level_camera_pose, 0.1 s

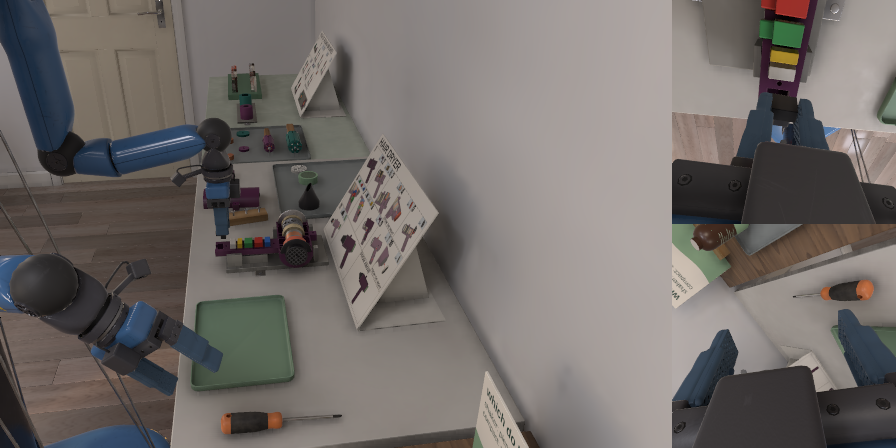R -199 587 626, 69 72 10, -72 65 24, 94. L -258 693 1219, 0 100 -1, 10 -1 -100, 23. Base. Camera 802, 0 49 87, 100 -1 0
R450647407569572510428565524094 L436673555500600499510499400023 B500500500

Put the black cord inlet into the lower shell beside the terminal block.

L435678556500600500512500401000
